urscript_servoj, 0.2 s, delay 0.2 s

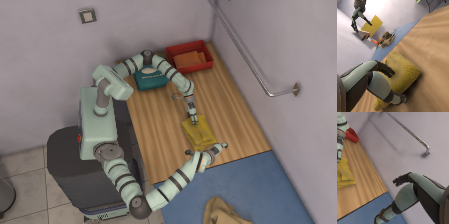R joints 101 100 -68 103 122 -51 13, 601 -314 1032, 27 15 -95, 83 47 31, 81, tips 12 -10 103, 18 89 104, 3 90 105. L joints 97 53 -79 90 131 -45 -28, 584 21 826, 3 -19 -98, -16 97 -19, 58, tips 13 -4 105, 18 -75 105, 3 -75 105. Torso joints 119. Base. Camera 249 -884 2265, 12 56 -82, 98 -22 0
servoj([1.7711, 1.7443, -1.1816, 1.7972, 2.1307, -0.8907, 0.2234]) # right
rq_move(0) # right
set_thumb([0.012, -0.010, 0.103]) # right
set_index([0.018, 0.089, 0.104]) # right
set_middle([0.003, 0.090, 0.105]) # right
servoj([1.6897, 0.9336, -1.3861, 1.5654, 2.2868, -0.7844, -0.4851]) # left
rq_move(71) # left
set_thumb([0.013, -0.004, 0.105]) # left
set_index([0.018, -0.075, 0.105]) # left
set_middle([0.003, -0.075, 0.105]) # left
set_torso([0.119])
set_base([0.000, 0.000, 0.0000])

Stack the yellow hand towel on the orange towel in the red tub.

set_thumb([0.013, -0.010, 0.103]) # right
servoj([1.6730, 0.9247, -1.3858, 1.5578, 2.2750, -0.7743, -0.4965]) # left
rq_move(70) # left
set_base([0.000, 0.000, -0.0004])
